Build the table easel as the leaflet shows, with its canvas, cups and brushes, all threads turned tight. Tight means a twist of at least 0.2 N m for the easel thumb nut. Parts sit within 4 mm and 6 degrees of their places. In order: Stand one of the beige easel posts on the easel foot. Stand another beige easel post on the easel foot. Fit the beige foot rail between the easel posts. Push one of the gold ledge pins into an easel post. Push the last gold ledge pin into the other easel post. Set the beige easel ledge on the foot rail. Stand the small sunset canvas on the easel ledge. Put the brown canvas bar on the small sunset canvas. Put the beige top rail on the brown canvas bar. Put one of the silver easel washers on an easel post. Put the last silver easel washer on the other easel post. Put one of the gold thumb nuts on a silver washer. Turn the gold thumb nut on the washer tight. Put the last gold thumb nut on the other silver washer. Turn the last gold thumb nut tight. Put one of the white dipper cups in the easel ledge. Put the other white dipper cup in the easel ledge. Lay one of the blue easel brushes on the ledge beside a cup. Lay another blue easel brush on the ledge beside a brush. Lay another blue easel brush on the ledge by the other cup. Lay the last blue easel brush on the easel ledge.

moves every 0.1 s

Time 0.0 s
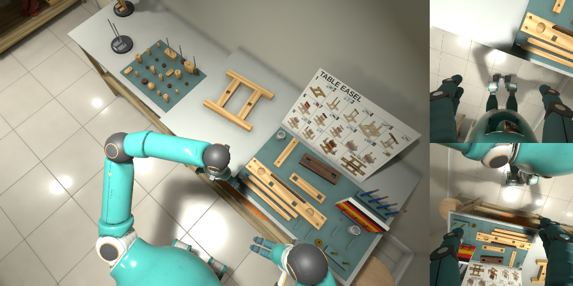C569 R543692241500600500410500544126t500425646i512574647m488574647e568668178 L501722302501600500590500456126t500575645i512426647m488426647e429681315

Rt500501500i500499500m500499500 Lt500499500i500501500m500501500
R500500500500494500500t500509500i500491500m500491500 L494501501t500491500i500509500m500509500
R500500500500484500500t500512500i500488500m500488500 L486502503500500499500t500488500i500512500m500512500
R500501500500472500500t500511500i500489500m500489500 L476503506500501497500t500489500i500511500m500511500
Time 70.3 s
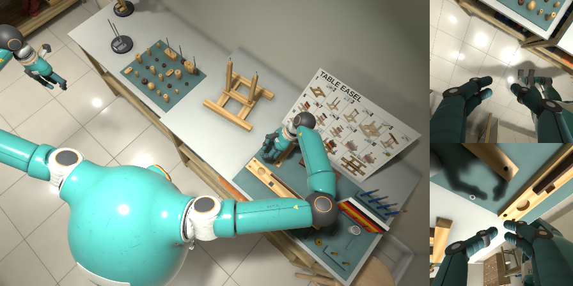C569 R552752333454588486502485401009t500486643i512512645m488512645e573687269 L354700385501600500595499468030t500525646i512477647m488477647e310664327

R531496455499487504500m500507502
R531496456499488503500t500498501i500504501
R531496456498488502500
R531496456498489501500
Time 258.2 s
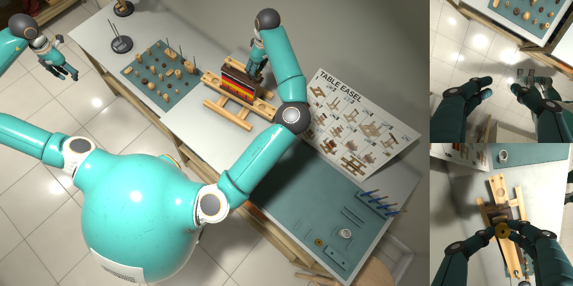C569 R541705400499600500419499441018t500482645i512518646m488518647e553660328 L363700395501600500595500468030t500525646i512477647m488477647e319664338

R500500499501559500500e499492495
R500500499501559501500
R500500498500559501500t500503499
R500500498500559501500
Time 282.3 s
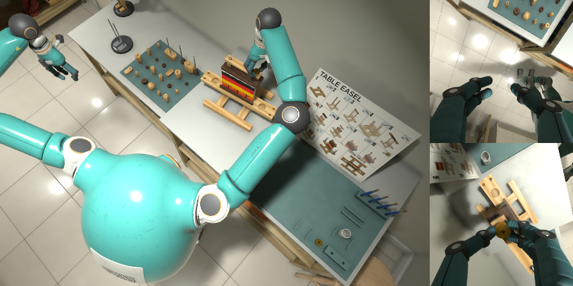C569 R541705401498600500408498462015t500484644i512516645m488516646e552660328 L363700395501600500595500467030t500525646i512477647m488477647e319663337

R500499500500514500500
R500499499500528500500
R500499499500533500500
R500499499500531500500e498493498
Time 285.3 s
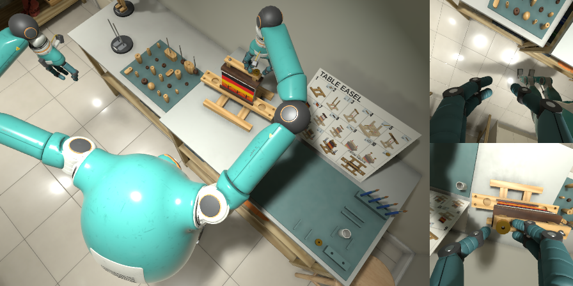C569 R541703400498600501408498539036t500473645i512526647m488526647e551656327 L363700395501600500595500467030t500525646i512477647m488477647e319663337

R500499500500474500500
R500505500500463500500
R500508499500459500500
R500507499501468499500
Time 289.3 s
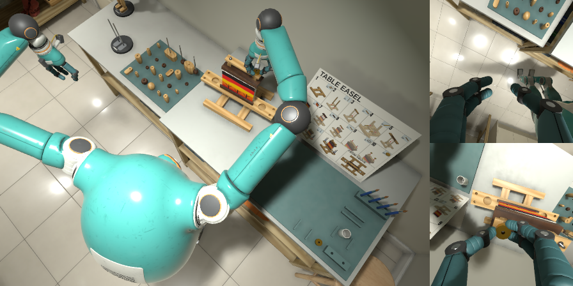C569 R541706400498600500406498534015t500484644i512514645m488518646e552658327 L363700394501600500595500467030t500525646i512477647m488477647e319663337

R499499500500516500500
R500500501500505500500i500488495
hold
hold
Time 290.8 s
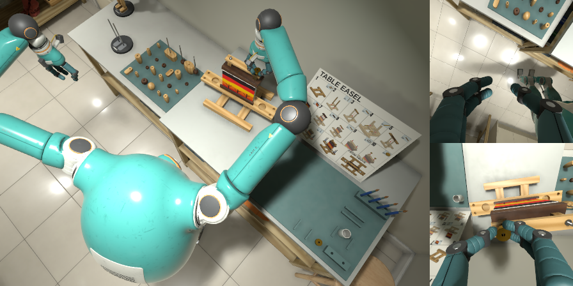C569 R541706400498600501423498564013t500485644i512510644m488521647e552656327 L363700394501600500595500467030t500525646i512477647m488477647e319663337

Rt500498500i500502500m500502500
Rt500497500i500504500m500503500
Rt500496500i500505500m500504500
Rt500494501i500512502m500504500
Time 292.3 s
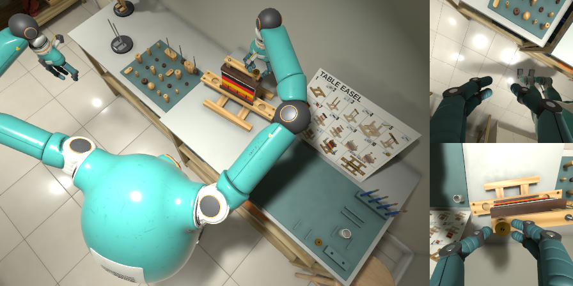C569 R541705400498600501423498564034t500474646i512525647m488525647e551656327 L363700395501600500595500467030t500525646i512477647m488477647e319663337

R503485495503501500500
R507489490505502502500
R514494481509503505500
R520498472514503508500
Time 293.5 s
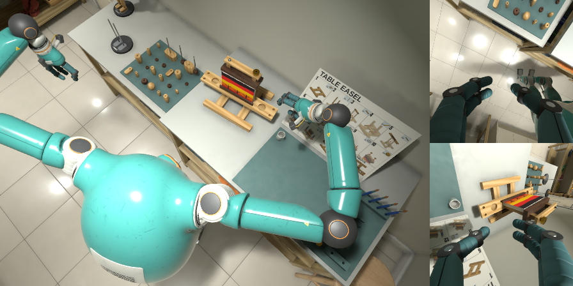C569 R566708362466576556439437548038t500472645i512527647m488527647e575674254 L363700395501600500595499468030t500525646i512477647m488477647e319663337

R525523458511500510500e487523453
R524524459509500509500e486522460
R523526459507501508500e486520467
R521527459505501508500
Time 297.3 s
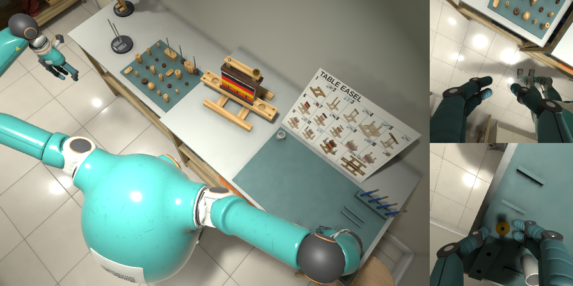C569 R600766247502600500523500597038t500472645i512527647m488527647e555648242 L363700395501600500595500467030t500525646i512477647m488477647e319663337

R500509500
hold
R500502499
hold
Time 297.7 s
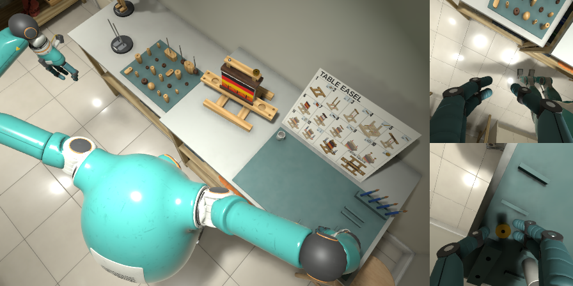C569 R600768246502600499523500597038t500472645i512527647m488527647e556649242 L363700395501600500595500468030t500525646i512477647m488477647e319663337

hold
Rt500504500i500495500m500495500
Rt500510500i500494500m500494500
Rt500505500
Rt500505500i500494500m500494500
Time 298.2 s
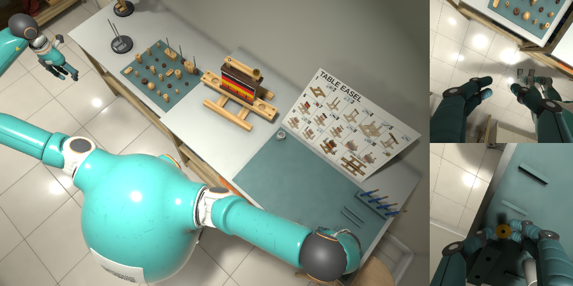C569 R600768246502600499523500597026t500478645i512522647m488522647e556650242 L363700395501600500595500467030t500525646i512477647m488477647e319663337

Rt500502499i500497499m500497499
Rt500510497i500492498m500492498
Rt500503499i500497499m500497499
Rt500508498i500493498m500493498
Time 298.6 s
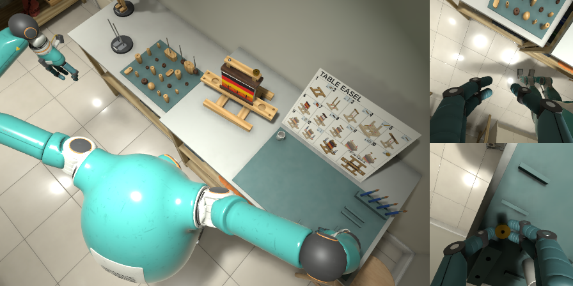C569 R600768246502600499523500597019t500482645i512518646m488518646e556650242 L363700395501600500595500467030t500525646i512477647m488477647e319663337

Rt500512495i500489496m500489496
Rt500513495
Rt500512496i500490497m500490497
Rt500510497m500492498
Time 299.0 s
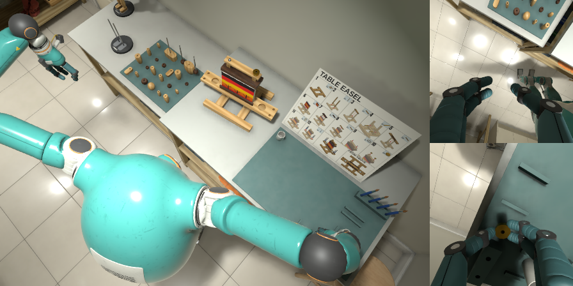C569 R600768246502600499523500597017t500483644i512517646m488517646e556650242 L363700395501600500595500467030t500525646i512477647m488477647e319663337

Ri500492498
R500499501500499500500t500508497i500493498m500493498
R500492501500498500500t500507497i500494498m500494498
R500485502501494500500t500506498i500495498m500495498
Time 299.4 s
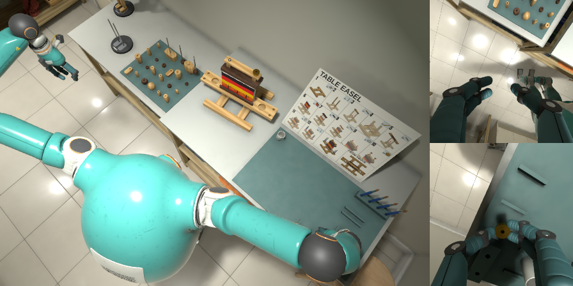C569 R600766247502600500520500598017t500482645i512517646m488517646e556649242 L363700395501600500595500467030t500525646i512477647m488477647e319663337

R498483509502483501500t500505499i500496499m500496499
R497484518504471502500
R496482530507462504500t500505498e491504482
R495478540510456505500t500504498i500496499m500497499e494509480
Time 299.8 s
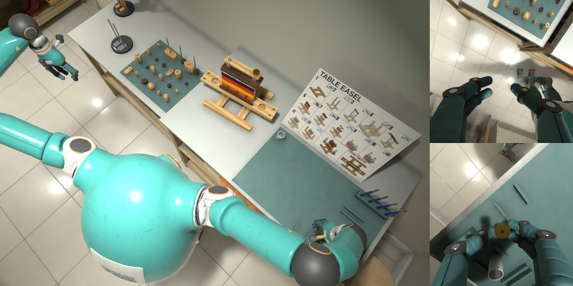C569 R599759254498600505483494598018t500482645i512517646m488517646e551648237 L363700395501600500595500467030t500525646i512477647m488477647e319663337

R494477546512454504500i500497499e499512484
R494477549513455503500t500503499m500498499e504514489
R494477550514456503500t500504499m500497499e509517492
R493477550516457502500t500505499i500496499m500496499
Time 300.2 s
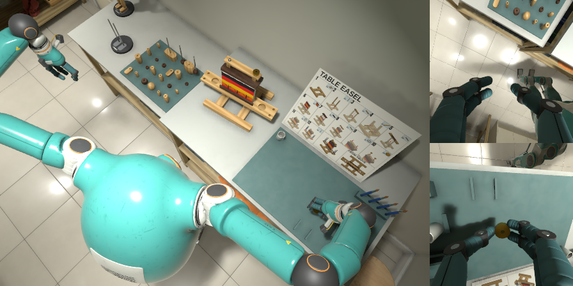C569 R595748278482597519422475557019t500481645i512518646m488517646e552653232 L363700395501600500595500467030t500525646i512477647m488477647e319663337

R493478550517457500500t500506498
R493478550517457499500i500495499
R492478551518457497500e519520508
R492477550519458496500t500505499i500496499e520520510
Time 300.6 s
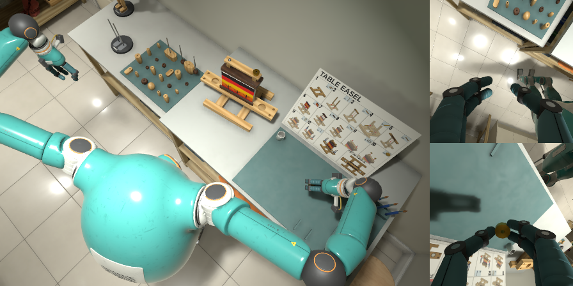C569 R592740298471592526405470500018t500482645i512517647m488517646e560661233 L363700395501600500595500467030t500525646i512477647m488477647e319663337

R491476549520458494500t500504499e520518514
R490476549521457492500m500497499
R488477549522457491500t500503499i500497499
R488476549522457490500m500498499
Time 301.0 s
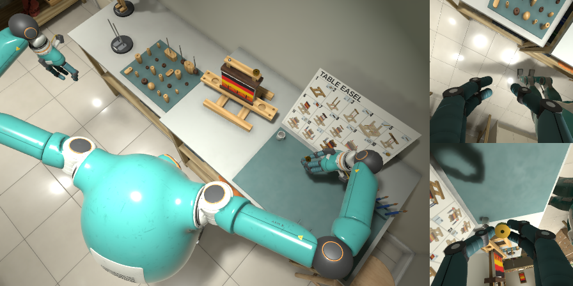C569 R587728322461586532429494429018t500482645i512518647m488517646e568668241 L363700395501600500595500467030t500525646i512477647m488477647e319663337

R486476548522457488500t500502499i500498499
R485475548522457486500
R482475547523457485500m500499500
R480476546522458484500t500504498i500497499m500498499
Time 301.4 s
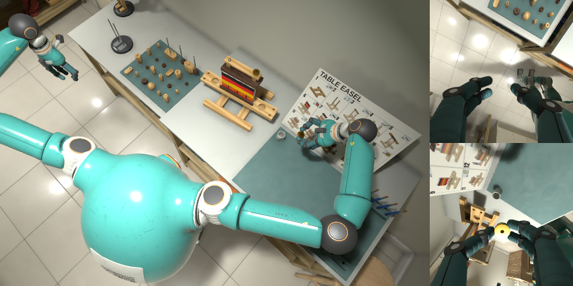C569 R579718342458584533489531406019t500481645i512518646m488517646e574671254 L363700395500600500595500467030t500525646i512477647m488477647e319663337

R479476545521458483500t500506498i500496499m500497499
R477476545520458482500i500495499m500496499
R474478545519459481500t500507498i500494498m500495499
R472479544518459480500e503499543
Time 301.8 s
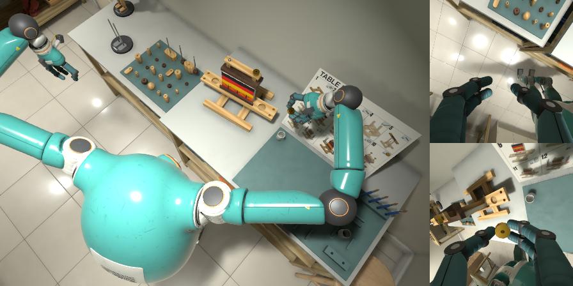C569 R569708362461587532554549432018t500482645i512517646m488517646e578673270 L363700395500600500595500467030t500525646i512477647m488477647e319663337

R469480543515460480500t500506498e499495546
R467480542513460480500t500505499i500495499
R465483541511461481500m500496499
R464484541509462482500t500504499i500496499
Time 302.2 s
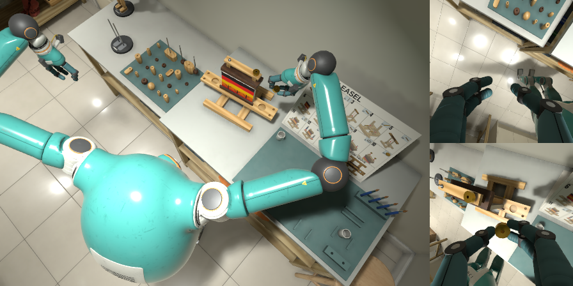C569 R557701378469591528590538478018t500482645i512517647m488517646e576671292 L363700395500600500595500467030t500525646i512477647m488477647e319663337

R462486540506463482500t500504499i500497499m500497499
R461487539504463482500t500503499m500498499
R459489539502464483500t500502499i500498499m500499499
R458491538500465484500t500501499i500499499
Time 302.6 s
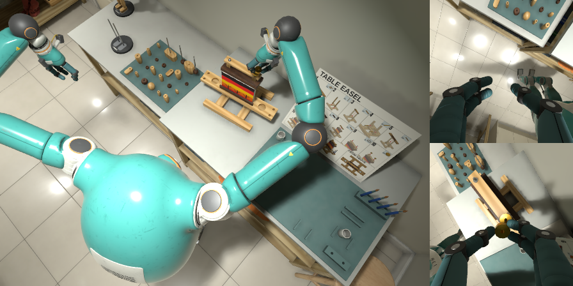C569 R538696398481597517592511539019t500481645i512518647m488517646e565668318 L363700395500600500595500467030t500525646i512477647m488477647e319663337

R457493537498465485500m500499500
R457496536496464486500t500503499i500497499m500498500
R458500534495463487500t500506498i500495499m500496499
R462503530495464489500t500508497i500494498m500494498
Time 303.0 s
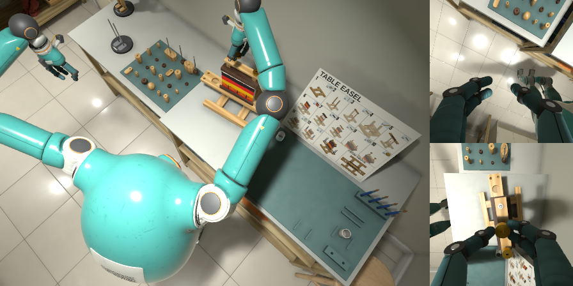C569 R521695412495600505559500581018t500482645i512517646m488517646e541664340 L363700395500600500595500467030t500525646i512477647m488477647e319663337

R474506521496470492500
R486508511498478496500t500506498m500495499
R496511505499487499500i500495499
R499513502
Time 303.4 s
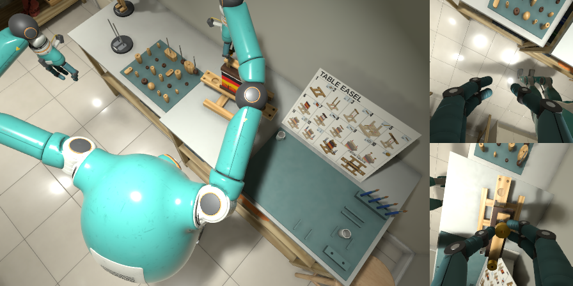C569 R515699417499600500534500594018t500482645i512517646m488517647e526664348 L363700394500600500595500467030t500525646i512477647m488477647e319663337

R500509501500499500500
Rt500505499m500496499
Rt500504499i500496499
Rm500497499
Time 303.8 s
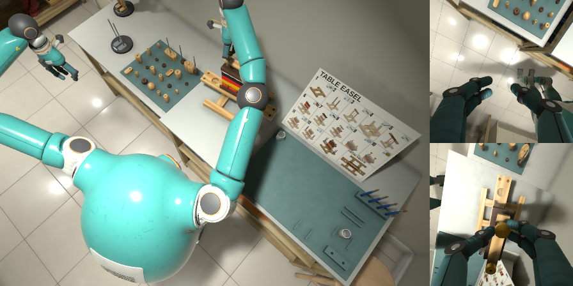C569 R515700417499600501534500594018t500482645i512517647m488517647e527666348 L363700395501600500595500467030t500525646i512477647m488477647e319663337

Rt500503499i500497499m500498499
Rt500502499i500498499
Rm500499499
hold
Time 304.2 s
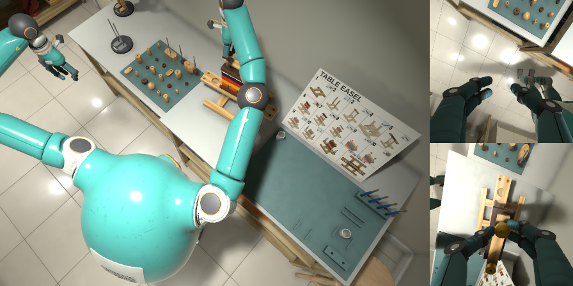C569 R515700417499600501534500594019t500481645i512517646m488517646e527666348 L363700395501600500595500467030t500525646i512477647m488477647e319663337

Rt500504499m500498499
Rt500506498i500496499m500496499
R500501500t500507498i500495499m500495499
R500504499499500499500
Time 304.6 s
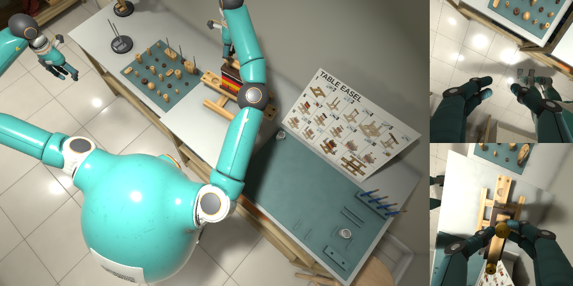C569 R515701417499600500534500594018t500482645i512517647m488517646e527666348 L363700395501600500595500467030t500525646i512477647m488477647e319663337

R501507499498500498500
R501507499t500504499m500496499
R500506500t500503499i500496499m500497499
R500504500i500497499m500498499
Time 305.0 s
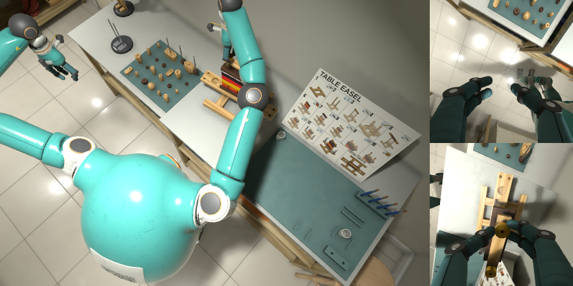C569 R515704417501600499534501594018t500482645i512517647m488517647e528667348 L363700395501600500595500467030t500525646i512477647m488477647e319663337

R500504500t500502499i500498499
R500504500m500499499
R500504500
Rt500504499m500498500
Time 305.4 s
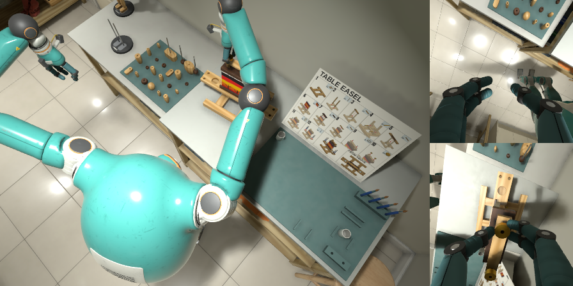C569 R515705417501600499534501594019t500481645i512517646m488517646e529668348 L363700395501600500595500467030t500525646i512477647m488477647e319663337

R500502500t500506498i500496499m500496499
Rt500507498i500495499m500495499
hold
R500501500500503500500t500505498m500496499
R500501500500523500500i500496499
R500502501500544500500t500504499m500497499
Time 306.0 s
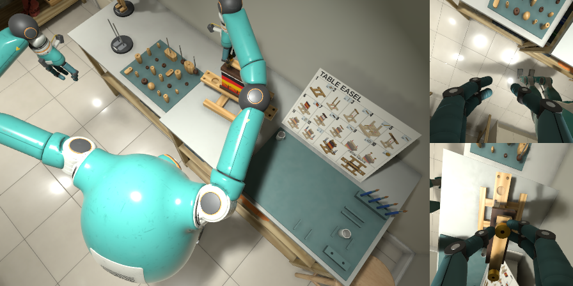C569 R515705417501600499546501589018t500482645i512517646m488517646e529668348 L363700394501600500595500467030t500525646i512477647m488477647e319663337

R500502501500554500500
R499501501500556500500
R499502501500556500500e497496500
R500502501500556500500i500497499
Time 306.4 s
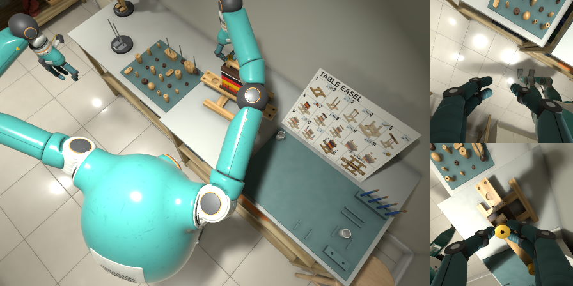C569 R515705417499600498596501528018t500482645i512517646m488517646e527667348 L363700395501600500595500467030t500525646i512477647m488477647e319663337

R501502501500557501500
R501502501500557501500
R501502501500556500500
R501502501500556500500
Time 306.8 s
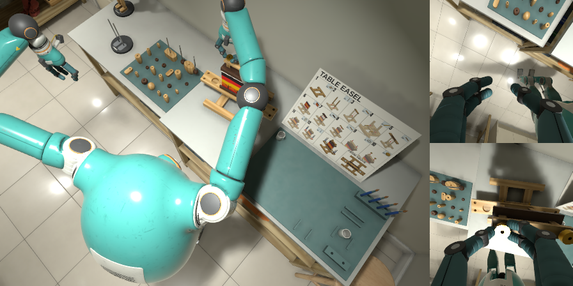C569 R515705417497600498586502448018t500482645i512517646m488517646e527666348 L363700394501600500595500467030t500525646i512477647m488477647e319663337

R501502501501556500500
R501502501501557500500
R501502500500557500500
R501502500500556500500
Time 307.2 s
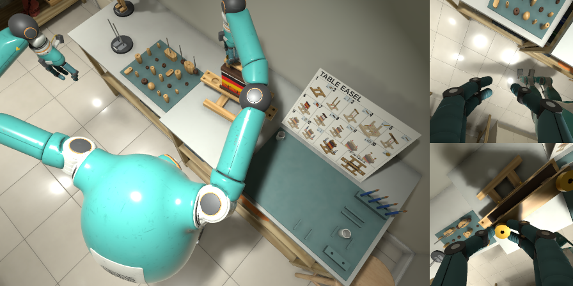C569 R516705418497600500520501402018t500482645i512517646m488517646e529665347 L363700394501600500595500467030t500525646i512477647m488477647e319663337

R501502500500556500500
R501502500500556500500
R501502500501556500500
R500502500501557500500
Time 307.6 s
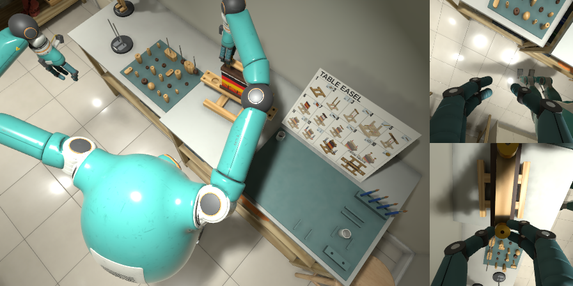C569 R516705417498600502450500413018t500482645i512517646m488517646e531664346 L363700394501600500595500467030t500525646i512477647m488477647e319663337

R500502499500557501500
R500502499500556501500
R501502500500556500500
R500502500500557500500e497494498
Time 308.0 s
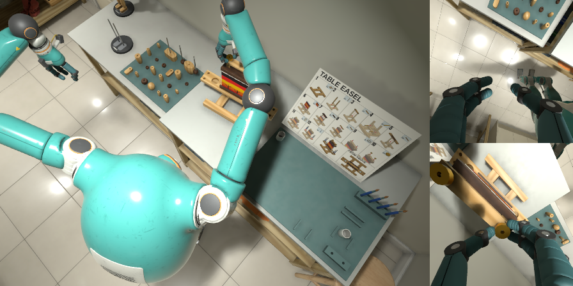C569 R516705417499600503401500488018t500482645i512517646m488517646e531663345 L363700394501600500595500468030t500525646i512477647m488477647e319663337

R500502499501557500500
R500502499501556499500
R500502499500556500500
R499502500500552500500
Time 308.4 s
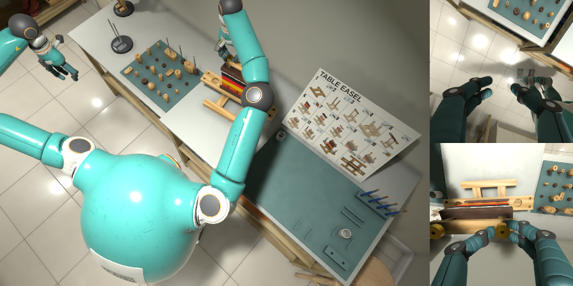C569 R516705417502600502418500557018t500482645i512517646m488517646e530661344 L363700394501600500595500468030t500525646i512477647m488477647e319663337

R500502500500533500500
R500502500500513500500
hold
hold
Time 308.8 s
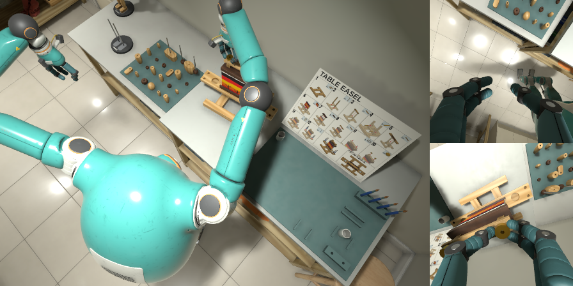C569 R516705417502600501447500585018t500482645i512517646m488517646e529660345 L363700394501600500595500467030t500525646i512477647m488477647e319663337

Rt500504499i500498500m500498500
Rt500501500i500499500m500499500
R501501501t500499500i500501500m500501500
Rt500498500i500502500m500502500
Rt500497500i500504500m500504500
Rt500496500i500505500m500505500
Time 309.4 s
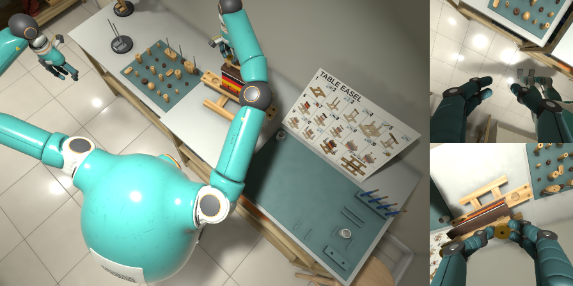C569 R516705417502600501447500585023t500479645i512520646m488520646e529660345 L363700395501600500595500467030t500525646i512477647m488477647e319663337

Rt500493500i500507500m500507500
hold
hold
hold
hold
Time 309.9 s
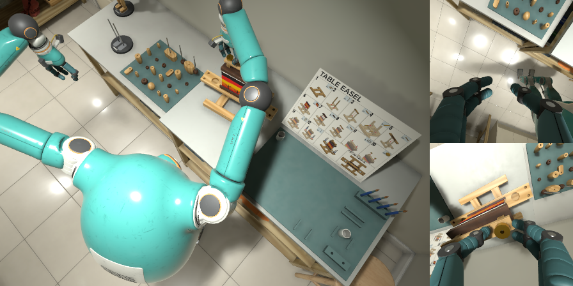C569 R516705417502600501447500585036t500473645i512526646m488526646e529660345 L363700395501600500595500468030t500525646i512477647m488477647e319663337

R500498500m500501500
R500497500
R499495500
R499493500500496500500
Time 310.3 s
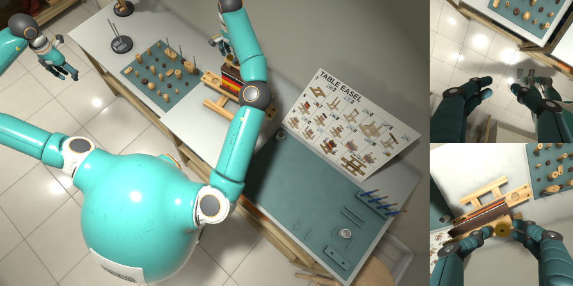C569 R516704417502600501446500584036t500473645i512526646m488526646e528660345 L363700395501600500595500468030t500525646i512477647m488477647e319663337

R500494500500477501500
R501496500499457501500
R502499500499447500500
R500500501499444500500
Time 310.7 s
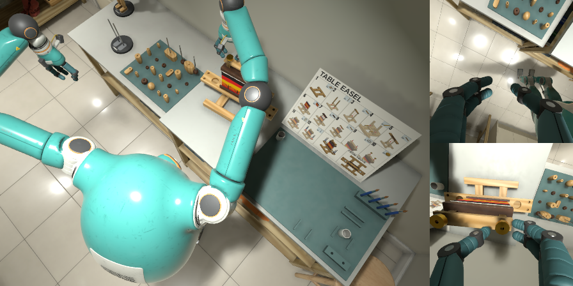C569 R516702417500600502407500536036t500473645i512526646m488527646e528660345 L363700395501600500595500467030t500525646i512477647m488477647e319663337

R500500501499444501500
R500499501498445501500
R501499501499445500500
R500500501499444500500
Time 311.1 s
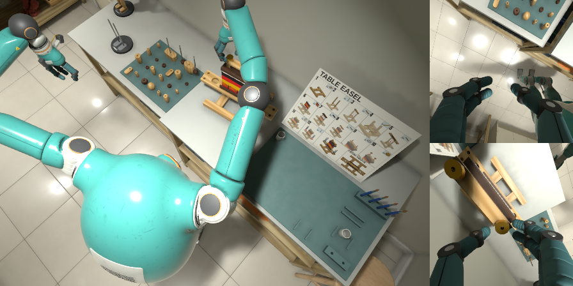C569 R516702417498600500410499456036t500473645i512526646m488527646e528662346 L363700395501600500595500467030t500525646i512477647m488477647e319663337

R500500501499444500500
R499500502499444499500
R499500501500445499500
R499500501500445500500
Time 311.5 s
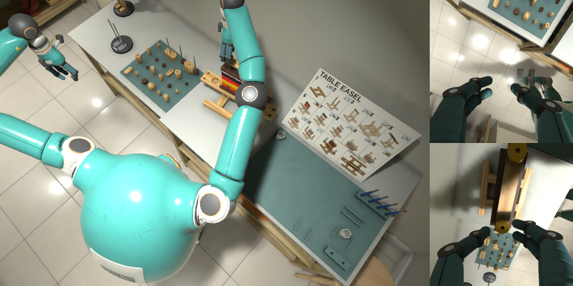C569 R516702418499600500471499404036t500473645i512526646m488527646e526663347 L362700395501600500595500467030t500525646i512477647m488477647e319663337

R499500500500444500500
R498500500499444500500
R499500500500445499500
R499500500500445500500
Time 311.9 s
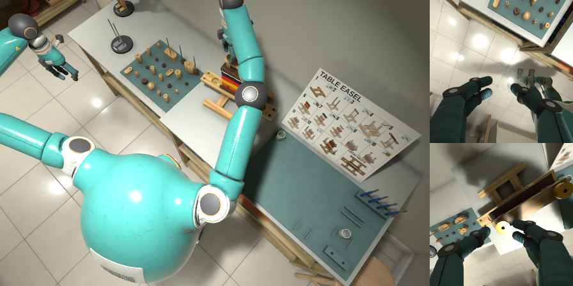C569 R515702418500600500551500414036t500473645i512526646m488527646e526664348 L363700395501600500595500467030t500525646i512477647m488477647e319663337

R499500499500444500500
R499500499499444500500
R500500499499445499500
R499500499500445500500
